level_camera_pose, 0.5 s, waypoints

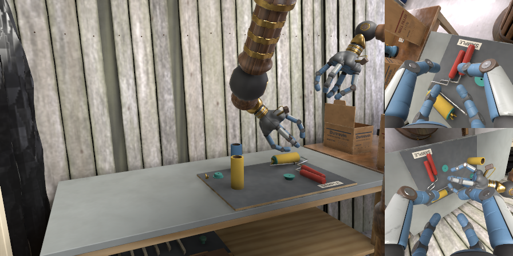R 575 116 1247, -52 86 -2, -66 -38 64, 65, tips 0 -42 178, 42 0 179, 0 42 178, -42 0 179. L 428 325 1225, 72 69 -7, -13 2 -99, 60, tips 0 40 179, 40 0 179, 0 -40 179, -40 0 179. Base. Camera 491, -1 20 98, 100 4 0
R644529562448586498434462564065t500500500i500500500m500500500r500500500 L607581556572569493487502401060t500500500i500500500m500500500r500500500 B500500500

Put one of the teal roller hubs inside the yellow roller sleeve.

Ri501500500r499501500 L602594553528596493460505408060i500500499m500499499r499500500
